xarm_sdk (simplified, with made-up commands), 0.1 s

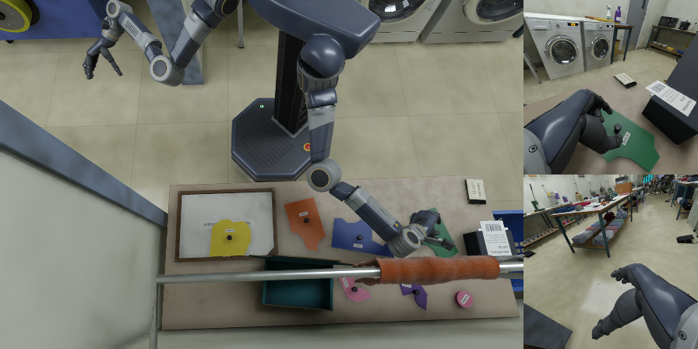R 499 -462 101, 44 55 -71, 79 -62 0, 96, tips 15 -12 123, 21 106 124, 4 106 125, -13 107 122, -28 104 102. L 67 801 62, -30 60 -74, 90 44 -1, 28, tips 15 -17 124, 15 -76 126, 6 -44 74, -10 -40 66, -21 -39 60. Base. Camera 592 498 1133, -22 -22 -95, -71 70 0
right.set_servo_cartesian([499.0, -461.8, 101.4, -179.9, -44.9, 51.6])
right.set_gripper_position(850)
right.move_thumb(14.9, -12.0, 123.1)
right.move_index(21.1, 105.7, 124.2)
right.move_middle(4.0, 106.3, 125.3)
right.move_ring(-12.5, 106.7, 121.6)
right.move_little(-28.1, 104.4, 102.2)
left.set_servo_cartesian([66.8, 801.1, 61.9, -179.4, -42.4, 115.7])
left.set_gripper_position(245)
left.move_thumb(14.8, -17.3, 124.2)
left.move_index(15.3, -76.4, 125.6)
left.move_middle(6.0, -43.6, 74.1)
left.move_ring(-9.7, -40.4, 65.6)
left.move_little(-21.2, -38.6, 59.6)
base.move(0.0, 0.0, 0.0)

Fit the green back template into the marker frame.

right.set_servo_cartesian([499.1, -461.7, 101.5, -179.8, -44.9, 51.5])
left.set_servo_cartesian([57.9, 810.9, 47.8, -179.5, -42.1, 116.5])
left.set_gripper_position(247)
left.move_thumb(15.1, -17.8, 124.2)
left.move_index(15.0, -76.1, 124.9)
left.move_middle(5.7, -43.7, 73.4)
left.move_ring(-9.7, -40.4, 65.2)
left.move_little(-21.0, -38.6, 59.7)
